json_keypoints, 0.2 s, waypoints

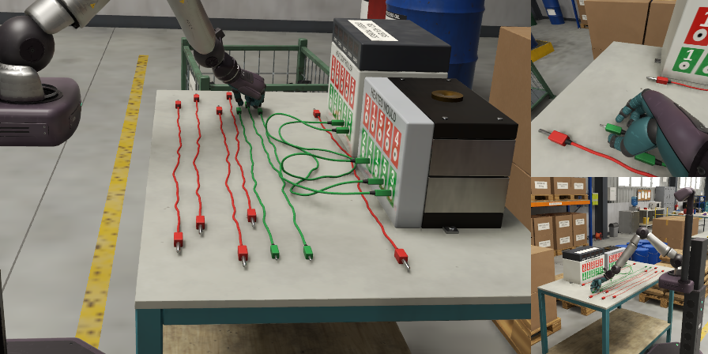R 560 420 17, 0 58 -82, 100 0 0, 12, tips 15 28 125, 15 66 125, 6 43 74, -10 40 66, -21 39 60. Base. Camera 357 -1601 574, 12 93 -36, 99 -11 5
{"arm": {"points": [559.9, 351.3, 114.8, 544.4, 420.4, 16.6, 576.0, 420.4, 16.7], "thumb": [15.3, 28.0, 124.6], "index": [15.5, 65.9, 125.1], "middle": [6.2, 43.4, 74.1], "ring": [-9.6, 40.1, 66.1], "little": [-21.1, 38.9, 59.6]}, "base": [0.0, 0.0, 0.000]}

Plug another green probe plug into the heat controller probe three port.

{"arm": {"points": [560.0, 351.9, 110.3, 544.8, 421.1, 12.2, 576.2, 421.0, 12.3], "thumb": [15.2, 28.1, 124.6], "index": [15.5, 66.2, 125.1], "middle": [5.8, 43.1, 73.6], "ring": [-9.7, 40.1, 65.4], "little": [-20.8, 38.8, 59.6]}, "base": [0.2, -0.1, 0.000]}
